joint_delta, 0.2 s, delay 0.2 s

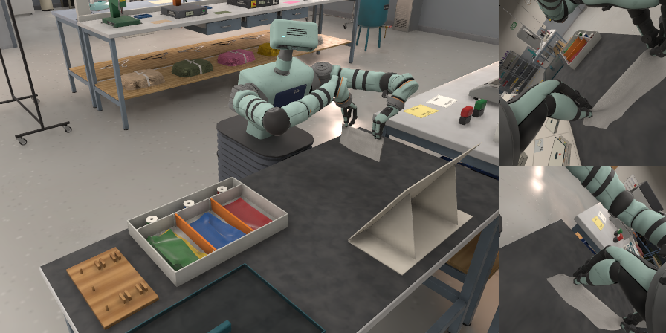R joints 102 45 -59 114 118 -75 25, 412 52 172, 1 1 -100, 3 100 1, 0, tips 11 37 105, 18 44 106, 3 46 104. L joints 95 48 -53 83 137 -92 -9, 559 49 173, 0 0 -100, 3 100 0, 0, tips 13 -36 105, 18 -45 105, 3 -41 105. Torso joints 146. Base. Camera 1323 -1231 856, -66 56 -50, 65 76 0

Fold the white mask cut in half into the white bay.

R496556515573525500523500t503523490i498483492m500496498 L513492492557472533560501t503479491i498512494m501507497
